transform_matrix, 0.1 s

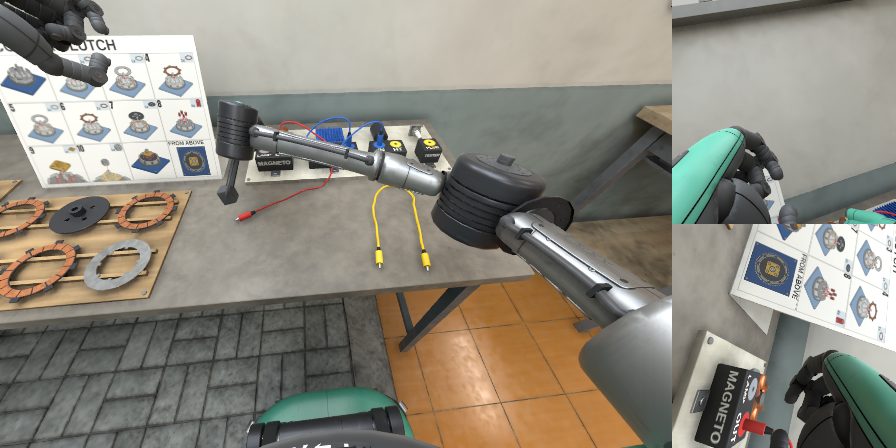R 645 94 107, 66 -46 -59, 58 82 2, 15, tips 17 26 106, 18 68 108, 7 44 73, -10 40 63, -21 39 59. L 526 229 310, 55 -51 -66, -78 -2 -63, 14, tips 17 -26 106, 17 -67 108, 7 -43 74, -10 -40 66, -21 -39 59. Base. Head -6 42. Camera 147 -8 407, 63 -8 -77, -10 -99 2
right matrix: -0.474 0.579 0.663 0.645 0.356 0.815 -0.457 0.094 -0.805 0.019 -0.593 0.107; gripper: 0.015; thumb: 0.017 0.026 0.106; index: 0.018 0.068 0.108; middle: 0.007 0.044 0.073; ring: -0.010 0.040 0.063; little: -0.021 0.039 0.059
left matrix: -0.311 -0.778 0.546 0.526 -0.858 -0.017 -0.513 0.229 0.408 -0.629 -0.662 0.310; gripper: 0.014; thumb: 0.017 -0.026 0.106; index: 0.017 -0.067 0.108; middle: 0.007 -0.043 0.074; ring: -0.010 -0.040 0.066; little: -0.021 -0.039 0.059
base: 0.000 0.000 0.000
head: -0.103 0.733

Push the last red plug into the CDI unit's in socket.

right matrix: -0.537 0.603 0.590 0.608 0.444 0.797 -0.411 0.107 -0.718 0.041 -0.695 0.123; index: 0.018 0.067 0.108; middle: 0.007 0.044 0.074; ring: -0.010 0.040 0.065; little: -0.021 0.039 0.060
left index: 0.018 -0.068 0.108; middle: 0.007 -0.044 0.073; little: -0.021 -0.039 0.060
